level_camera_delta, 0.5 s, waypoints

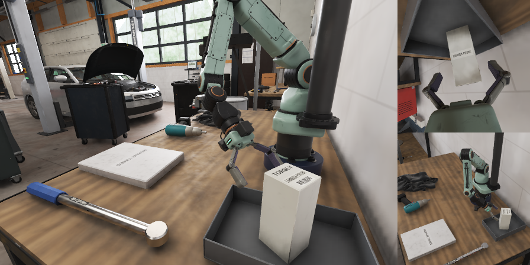R 115 190 300, 40 65 -65, 85 0 52, 92. Camera 305, -1 31 95, 100 4 0

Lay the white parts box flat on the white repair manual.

R519530470499501500500
